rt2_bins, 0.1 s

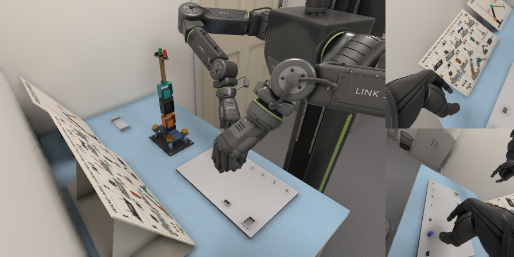R 345 84 93, 0 0 -100, 17 98 0, 15, tips 13 20 105, 13 59 105, 5 36 62, -8 33 55, -18 33 50. L 473 338 213, 0 0 -100, -100 0 0, 14, tips 13 -21 105, 13 -58 105, 6 -36 62, -8 -34 56, -18 -33 50. Base. Camera 634 656 557, -21 -79 -57, -96 29 -4

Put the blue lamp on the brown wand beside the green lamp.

0 128 128 124 128 128 129 206 128 128 128 128 128 128 128 128 128 128 128 128 128 128 128 128 128 128 128 128 128 212 128 128 128 128 128 128 128 128 128 128 128 128 128 128 128 128 128 128
